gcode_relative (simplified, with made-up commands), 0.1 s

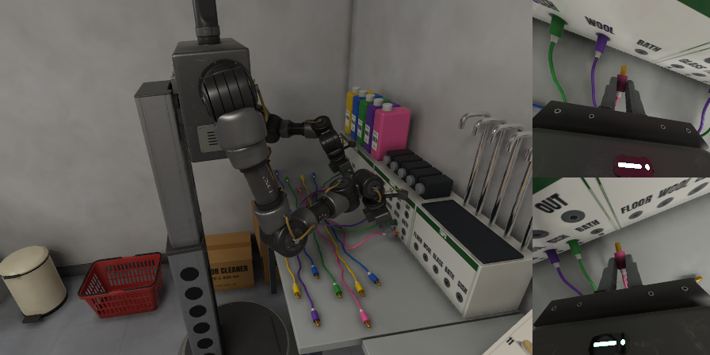R 541 -201 79, 42 -6 -91, -19 -98 -3, 16. L 564 157 80, 42 -1 -91, 4 -100 3, 16. Base. Camera 16 -959 745, 15 87 -46, 98 -20 -6

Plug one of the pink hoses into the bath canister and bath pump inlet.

T1 G91 G1 X4.7 Y3.9 Z-7.1 A-0.4 B0.1 C1.0 S0.3
T2 G91 G1 X4.8 Y-3.4 Z-6.9 A0.5 B-0.2 C-0.7 S0.3
